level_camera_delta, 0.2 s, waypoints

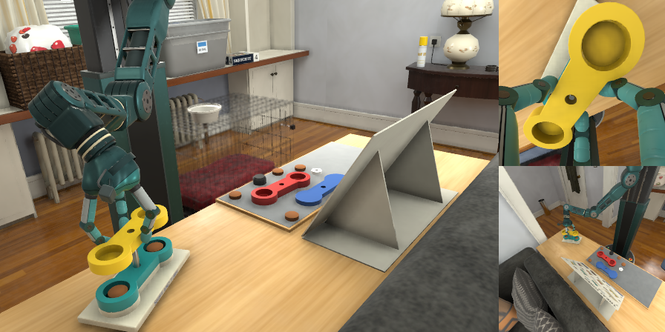R -241 375 619, 3 100 0, -97 2 25, 49, tips 0 -41 153, 25 15 151, -24 14 151. Base. Camera 490, -2 38 92, 100 5 0

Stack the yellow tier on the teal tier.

R500506500500500500486t500520494i494485496m505486496 B500500500
